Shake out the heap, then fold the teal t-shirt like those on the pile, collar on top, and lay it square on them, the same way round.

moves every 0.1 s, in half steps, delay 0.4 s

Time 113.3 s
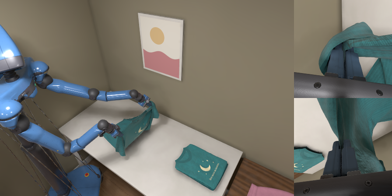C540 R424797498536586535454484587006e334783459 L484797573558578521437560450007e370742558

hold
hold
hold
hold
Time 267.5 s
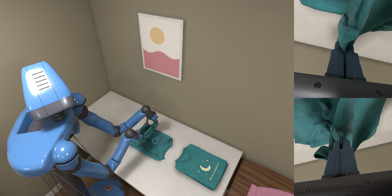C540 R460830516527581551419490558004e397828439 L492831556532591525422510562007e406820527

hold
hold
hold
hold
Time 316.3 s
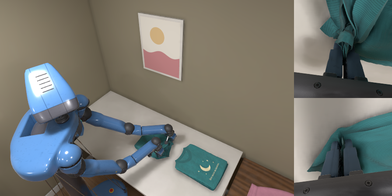C540 R492871496506599514420496559010e425813440 L523868536515595528419495559010e436800514

R494444501504500490500 L499452506496504489500
R494444501504500488500 L501452506498504489500
R496446501504502488500 L503454507498504489500
R496448499504502490500 L503456507497504491500
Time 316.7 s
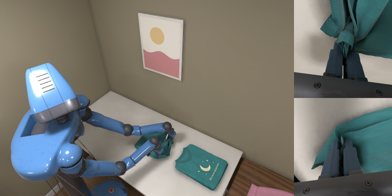C540 R491864496511598515421500561010e423816438 L524862537520594526420500561010e433804514

R496454499504502490500 L503460507497504491500
R496466499503502492500 L501470504497502493500
R498476500 L499480504497502493500
R498488500500500498500 L500490502
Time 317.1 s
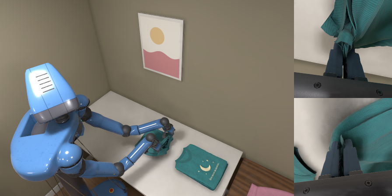C540 R490854496518597518421504561010e419819437 L524853538527593523422507563010e429808516

hold
L502498500
R500498500
hold
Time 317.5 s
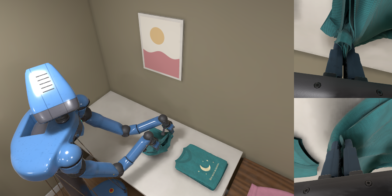C540 R490846496524595520422506562010e418819437 L524846539533592521424513564010e428809517

hold
hold
hold
hold
hold
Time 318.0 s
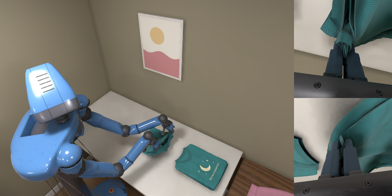C540 R490845496524595520422507562010e418819437 L524845539533592520424513564010e427809517

hold
hold
hold
L500500500
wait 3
R498490500500500498500 L498490502500500498500
R498478502501502496500 L498478502501502496500
R498464502501504492500 L497464504499504492500
R498452502502504488500 L495452503498504488500
R500442502500504486500 L495442503496506487500
R500438502501504484500 L497440504498506488500
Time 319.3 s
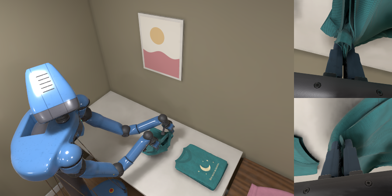C540 R490844496525595520422507562010e418819437 L524844539534592521425514564010e427810517

R500438502501504484500 L502438502498506486500
R502440500501504484500 L502438502498506486500
R504438501503506484500 L504438501496506485500
R502436500502506486500 L504438501496506485500
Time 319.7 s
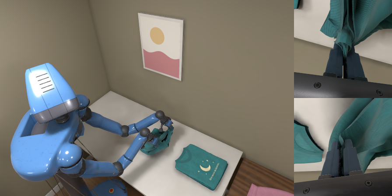C540 R489835497533592520425513565010e418819439 L523835540541589518428520566010e426811518

R502436500500504486500 L504438499498506486500
R504438499501506484500 L506438499498508486500
R507438495501508484500 L509438497497508483500
R509438495501508484500 L511436496497508483500
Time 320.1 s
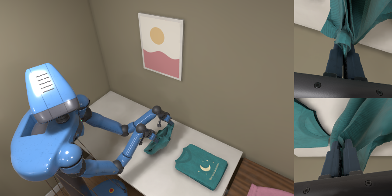C540 R490820497545587520430521568010e417818441 L524820540552584514434530569010e425811520

R513438494500506486500 L513436494498508486500
R515436492500506486500 L515438492498508486500
R516438488501508484500 L518438491499508484500
R516440488503508484500 L520438489496508485500
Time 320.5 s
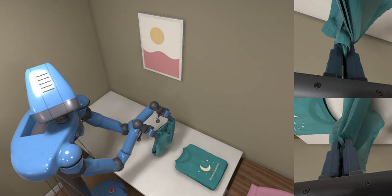C540 R491808497554582518435528570010e418815445 L525808540560579510440537571010e427810522

R516442488502508486500 L520442489496508485500
R516446488500506486500 L520446491498508486500
R513460492500504490500 L515460492500506490500
R509472493501504492500 L511474496499504494500
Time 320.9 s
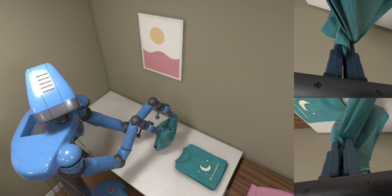C540 R494794495564576515442534574010e421811449 L528794538569572505449544574010e430806523

L507488497
R500496498
R498498500 L502498500500500498500
hold
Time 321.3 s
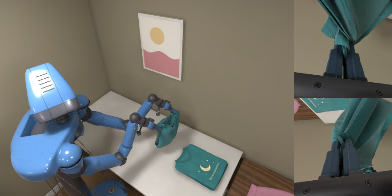C540 R498783493571569513449539577010e423807451 L532783536575566499457549576010e433802524

hold
hold
hold
hold
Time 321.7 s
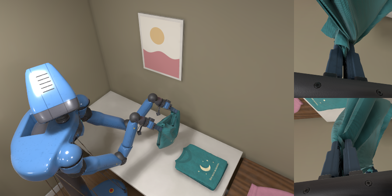C540 R499782493572568512450539577010e424806452 L532782535576565499458550576010e433801524

hold
hold
hold
hold
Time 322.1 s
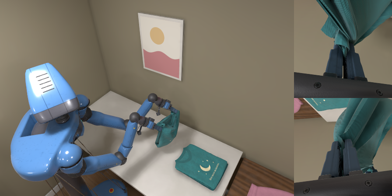C540 R499782493572568512450539577010e424806452 L532782535576565499459550576010e433801524

hold
hold
hold
hold
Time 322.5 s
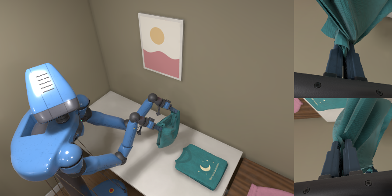C540 R499782493572568512450539577010e424806452 L532782535576565499459550576010e433801524

hold
hold
hold
hold
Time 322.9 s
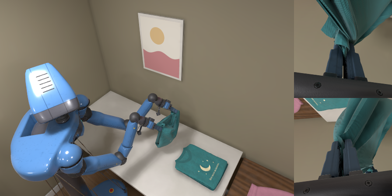C540 R499782493572568512450539577010e424806452 L532782535576565499459550576010e433801524

hold
hold
hold
hold
